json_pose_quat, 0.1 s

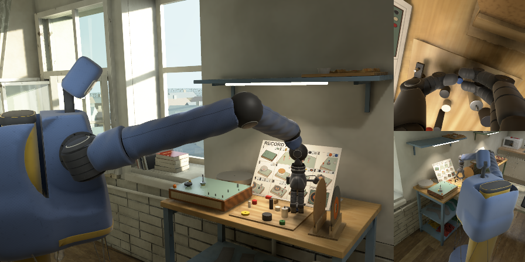R 934 -314 26, 0 0 -100, -70 -71 0, 3, tips 0 -15 158, 15 8 158, -15 14 161. Base. Camera -71 -1486 623, 41 90 -15, 91 -42 -3
{"arm": {"position": [0.934, -0.314, 0.026], "rotation": [0.000, -0.926, 0.378, -0.002], "gripper": 0.003, "thumb": [0.000, -0.015, 0.158], "index": [0.015, 0.008, 0.158], "middle": [-0.015, 0.014, 0.161]}, "base": [0.000, 0.000, 0.000]}

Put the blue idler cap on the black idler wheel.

{"arm": {"position": [0.932, -0.311, 0.075], "gripper": 0.000, "thumb": [0.000, -0.011, 0.156], "middle": [-0.015, 0.010, 0.158]}}
